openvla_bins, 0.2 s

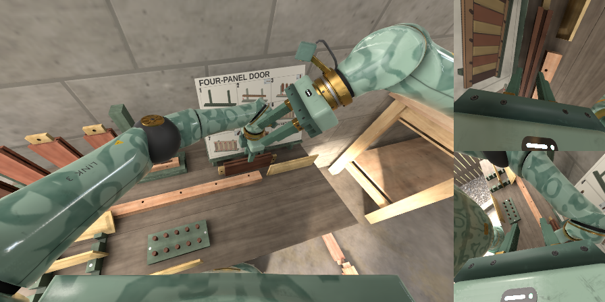R 85 -43 342, -70 45 55, 0 -78 63, 43. L 89 18 623, 0 62 79, 26 76 -60, 30. Base. Head 0 51. Camera 600, 0 -62 -78

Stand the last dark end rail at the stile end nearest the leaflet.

128 128 128 128 128 128 99 128 131 131 128 128 128 69 128 128 128 128 128
